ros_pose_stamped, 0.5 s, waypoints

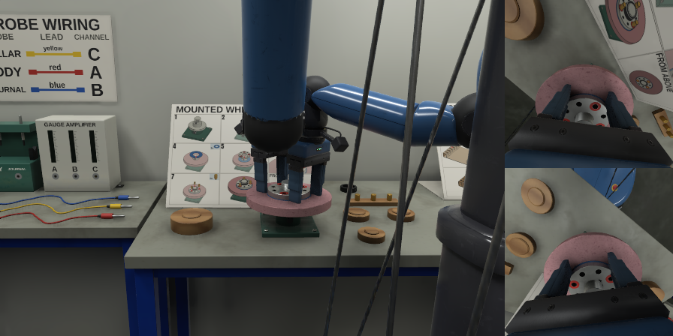R 400 56 96, 3 3 -100, -56 83 1, 68. L 483 113 97, -3 -3 -100, 57 -82 1, 65. Base. Camera -420 346 379, 95 -19 -25, -20 -98 1
right_pose: {position: {x: 0.3999, y: 0.0561, z: 0.0962}, orientation: {x: -0.294, y: 0.956, z: 0.009, w: 0.017}}
right_gripper: {position: 0.0677}
left_pose: {position: {x: 0.4833, y: 0.1133, z: 0.0967}, orientation: {x: 0.955, y: 0.297, z: -0.021, w: 0.010}}
left_gripper: {position: 0.0651}
base: {forward: 0.0000, left: 0.0000, turn_left: 0.000}

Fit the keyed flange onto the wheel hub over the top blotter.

right_pose: {position: {x: 0.4019, y: 0.0586, z: 0.0988}, orientation: {x: -0.297, y: 0.955, z: 0.012, w: 0.024}}
right_gripper: {position: 0.0841}
left_pose: {position: {x: 0.4811, y: 0.1127, z: 0.0970}, orientation: {x: 0.955, y: 0.296, z: -0.027, w: 0.010}}
left_gripper: {position: 0.0842}
base: {forward: 0.0001, left: 0.0001, turn_left: 0.000}
